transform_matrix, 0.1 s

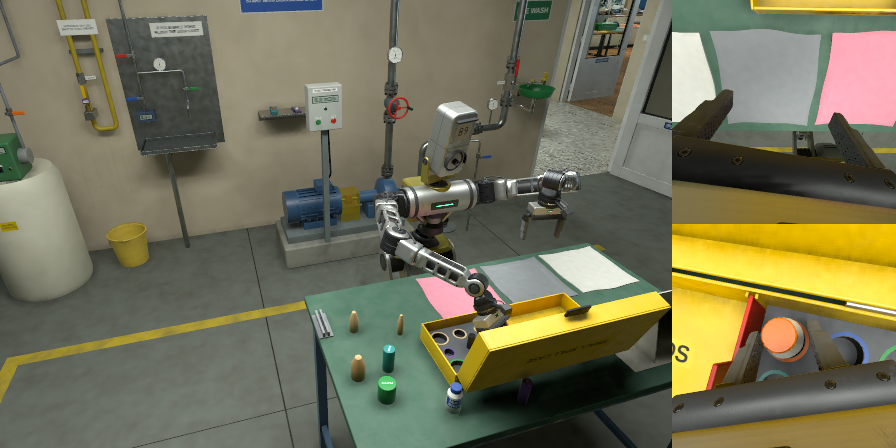R 672 -78 69, 53 25 -81, 43 -90 0, 52. L 391 221 252, 0 0 -100, -21 -98 0, 110. Base. Camera 1452 -807 1037, -84 23 -49, 27 96 -2
right matrix: 0.729 0.428 0.534 0.672 0.345 -0.904 0.254 -0.078 0.591 -0.001 -0.807 0.069; gripper: 0.052
left matrix: 0.977 -0.212 -0.002 0.391 -0.212 -0.977 0.001 0.221 -0.003 0.000 -1.000 0.252; gripper: 0.110
base: 0.000 0.000 0.000

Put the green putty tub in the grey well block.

right matrix: 0.729 0.428 0.534 0.671 0.344 -0.904 0.254 -0.078 0.591 -0.001 -0.807 0.072
left matrix: 0.977 -0.212 -0.002 0.391 -0.212 -0.977 0.001 0.221 -0.002 0.000 -1.000 0.252
